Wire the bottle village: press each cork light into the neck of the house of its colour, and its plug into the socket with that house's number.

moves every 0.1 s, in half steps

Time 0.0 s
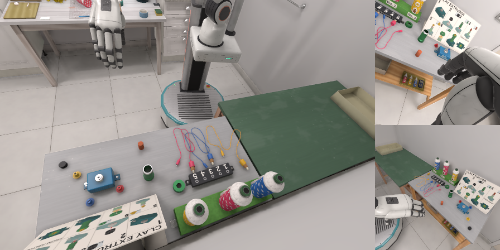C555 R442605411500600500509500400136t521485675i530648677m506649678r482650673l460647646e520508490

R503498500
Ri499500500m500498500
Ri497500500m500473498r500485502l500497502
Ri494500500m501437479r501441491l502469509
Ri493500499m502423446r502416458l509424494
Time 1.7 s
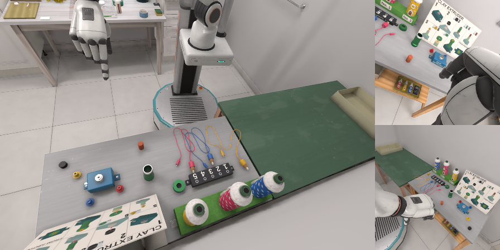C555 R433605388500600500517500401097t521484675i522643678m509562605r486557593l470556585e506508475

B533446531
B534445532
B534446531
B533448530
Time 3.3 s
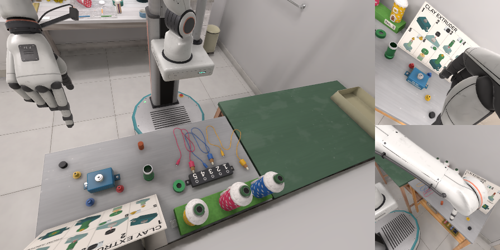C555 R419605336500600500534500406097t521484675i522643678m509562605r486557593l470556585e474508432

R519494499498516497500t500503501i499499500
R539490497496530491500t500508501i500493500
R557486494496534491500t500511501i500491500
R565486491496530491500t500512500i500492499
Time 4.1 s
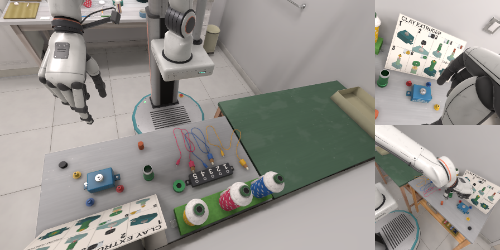C555 R443601332511599493494494400060t522510677i522620678m509562605r486557593l470556585e490501444

R566484490495522493500t500511500i500488495
R567486492495522493500t500510497i500488488
R569486491497522492500t500510492i502488480
R568486489498520494500t500510484i502490484
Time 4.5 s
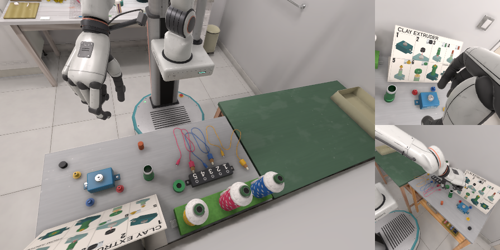C555 R458598329514598489477492403036t522524671i523602661m509562605r486557593l470556585e498499451

R566486490498520494500t501507485i501497491
R567486492497522492500t500503491i500497498
R569484491497522492500t501506493i500498500
R566484490497520492500t501505495
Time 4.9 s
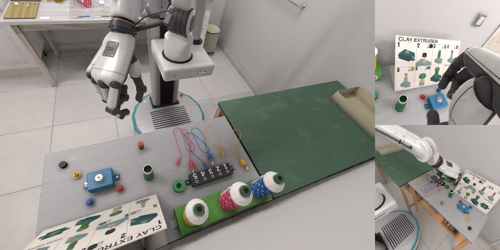C555 R472595327517597484461492408027t523532657i524598657m509562605r486557593l470556585e503498458

R562488491498518494500
R558488491498518494500t501502499
R558488491498518494500t499498502i500499500
R560488492497518492500t500503499i501495498m500500499r500501499l500500498
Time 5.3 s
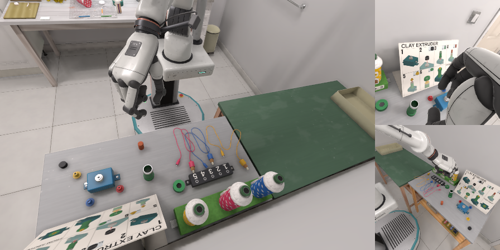C555 R485592325518596480448492415025t523534656i524598657m509562605r486557593l470556585e504498463

R560490492497518492500t500502500i500499500m500500501r500500501l500500499
R562488491497520492500t501502499i500501500m500500501r500500501
R566486490497522492500m500500501
R568486489497522492500
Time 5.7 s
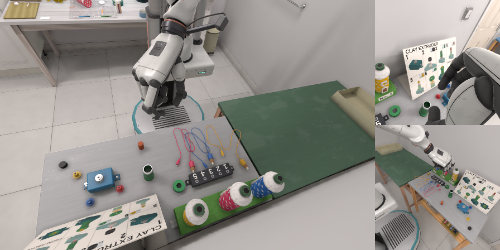C555 R499589322520595475435493424022t524536655i524598656m509562606r486557594l470556584e503498464

R568486489497524492500
R568488489497524492500
R568488489497526492500
R566490490498528490500
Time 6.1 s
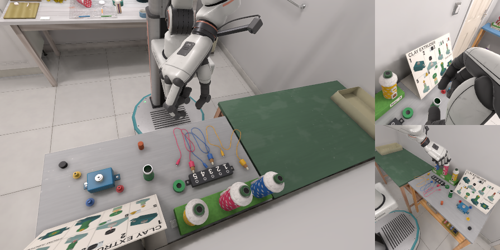C555 R514587320519593468421495439022t524536655i524598656m509562606r486557594l470556584e503498461

R564488490498528490500
R551490493498530490500
R537494496498526490500
R519498499498514494500
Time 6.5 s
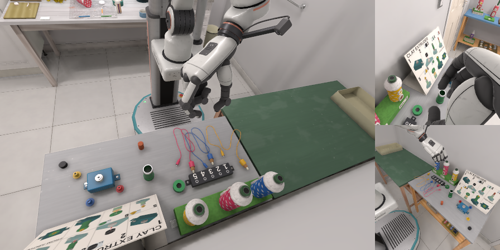C555 R524585318518591462410499456022t524536655i524598656m509562606r486557594l470556584e505498454

R503500500
hold
hold
hold
hold
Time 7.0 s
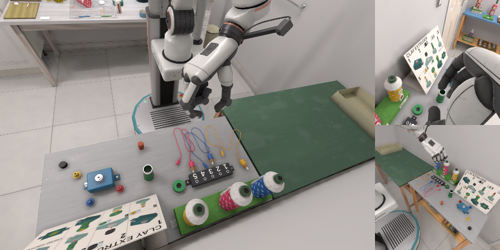C555 R524585318518591462410500456022t524536655i524598656m509562606r486557594l470556584e506499453

hold
R498498501
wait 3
R500504503
R500512503e500514500
R498520501e500524500
